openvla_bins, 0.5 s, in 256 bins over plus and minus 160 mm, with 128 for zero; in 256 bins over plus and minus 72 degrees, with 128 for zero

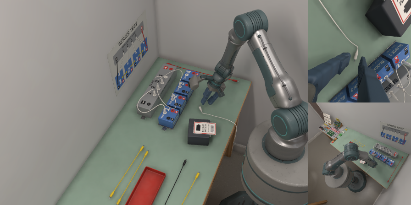R 278 -5 1812, -31 67 67, -93 -9 -35, 26. Camera 1447, -7 -66 -75

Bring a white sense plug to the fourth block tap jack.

123 145 145 127 127 126 74
